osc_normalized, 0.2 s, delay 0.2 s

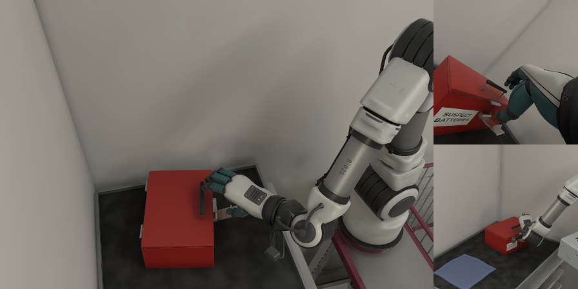R 695 -132 125, 36 -58 -73, 54 -51 67, 68, tips 15 7 124, 21 90 125, 4 89 126, -12 90 122. Camera 842 441 905, -17 -68 -71, -97 23 1

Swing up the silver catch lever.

[-0.011, 0.000, -0.003, 0.000, 0.006, -0.010, -0.46, 0.001, -0.006, 0.000, 0.000, 0.000, 0.000, 0.000, 0.000, 0.000, 0.000, 0.000, 0.000]
